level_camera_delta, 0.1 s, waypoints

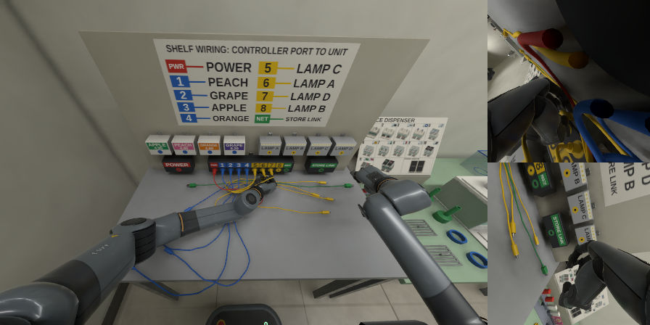R 464 478 374, 54 80 27, -25 -15 96, 16, tips 17 24 107, 26 68 109, 6 44 75, -13 41 67. L 110 593 510, -2 12 99, -95 -31 1, 0, tips 8 -37 106, 24 -51 110, 6 -45 63, -14 -43 56. Base. Camera 622, 1 70 71, 100 -2 0

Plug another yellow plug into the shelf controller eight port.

R520503485501501503501t500499500i500500500m500500500r500500500 L523518485494506504500t512479489i499519484m500501501r500500501 B501500500
